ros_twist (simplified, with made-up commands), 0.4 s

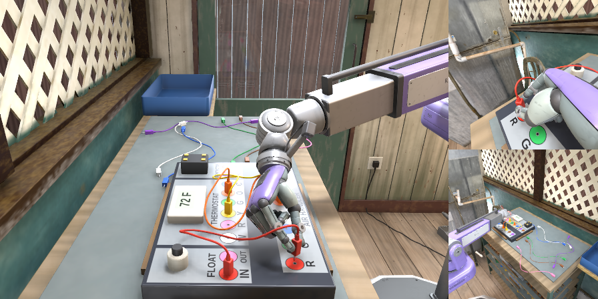R 611 425 94, -47 60 -65, 78 62 0, 0, tips 14 40 122, 15 65 122, 7 33 73, -8 29 67, -17 31 60. Base. Camera 738 908 467, -2 -92 -40, -100 2 0

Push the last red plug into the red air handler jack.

twist: {linear: {x: -0.001, y: -0.001, z: -0.006}, angular: {x: -0.06, y: 0.07, z: 0.00}}
gripper: {position: 0.000}
thumb: {thumb_x: 0.000, thumb_y: 0.000, thumb_z: 0.000}
index: {index_x: 0.000, index_y: 0.000, index_z: 0.000}
middle: {middle_x: 0.000, middle_y: 0.000, middle_z: 0.003}
ring: {ring_x: 0.000, ring_y: 0.001, ring_z: 0.003}
little: {little_x: 0.001, little_y: 0.000, little_z: 0.003}
cmd_vel: {linear: {x: 0.000, y: 0.000}, angular: {z: 0.000}}
